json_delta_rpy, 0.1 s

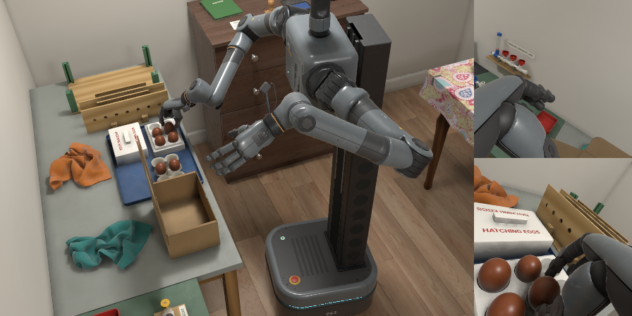R 570 -252 72, 24 6 -97, 78 -61 15, 22, tips 17 19 124, 26 70 125, 6 45 63, -14 42 57. L 418 395 486, 68 -45 -57, -56 -83 -1, 96, tips 17 13 122, 29 -106 123, 6 -107 125, -18 -107 121. Base. Camera 496 1480 1456, -8 -73 -68, -98 16 -6

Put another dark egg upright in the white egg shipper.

{"right": {"position": {"x": -0.3, "y": 0.0, "z": -2.5}, "grip": 0.06}}
